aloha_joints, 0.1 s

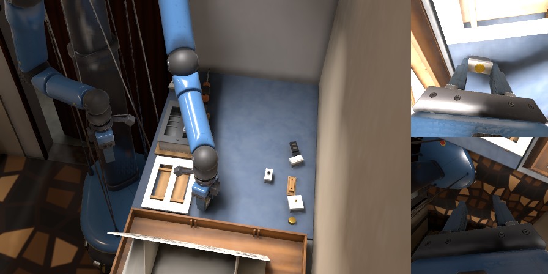R joints -15 -22 130 0 -108 120, 284 -161 989, 0 0 -100, 97 -25 0, 53. L joints -21 27 48 0 -75 49, 542 41 853, 0 0 -100, -48 88 0, 44. Torso joints 833. Base. Camera 1297 -475 2214, -54 37 -75, 56 83 0
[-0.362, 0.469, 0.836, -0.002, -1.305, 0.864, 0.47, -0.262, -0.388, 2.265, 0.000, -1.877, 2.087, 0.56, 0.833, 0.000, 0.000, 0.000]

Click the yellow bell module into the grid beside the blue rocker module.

[-0.362, 0.457, 0.878, -0.002, -1.335, 0.864, 0.37, -0.262, -0.388, 2.265, 0.000, -1.877, 2.087, 0.56, 0.833, 0.000, 0.000, 0.000]
